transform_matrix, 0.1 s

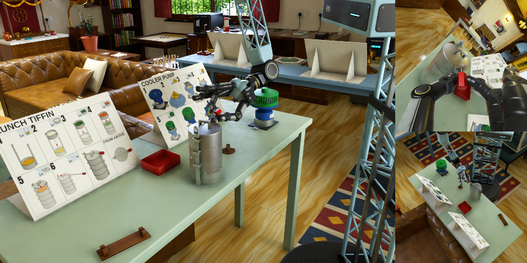R 499 -109 204, 66 67 -35, 69 -35 64, 13, tips 0 -18 175, 30 103 173, 0 18 177, -30 99 175. Base. Camera 503 989 627, 6 -91 -41, -100 -5 -4
matrix: -0.306 0.685 0.661 0.499 0.662 -0.346 0.665 -0.109 0.684 0.641 -0.348 0.204; gripper: 0.013; thumb: 0.000 -0.018 0.175; index: 0.030 0.103 0.173; middle: 0.000 0.018 0.177; ring: -0.030 0.099 0.175
base: 0.000 0.000 0.000

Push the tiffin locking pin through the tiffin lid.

matrix: -0.305 0.687 0.660 0.501 0.661 -0.346 0.666 -0.104 0.685 0.639 -0.349 0.204; gripper: 0.000; thumb: 0.000 0.003 0.165; index: 0.030 0.108 0.170; middle: 0.000 -0.013 0.162; ring: -0.030 0.100 0.175
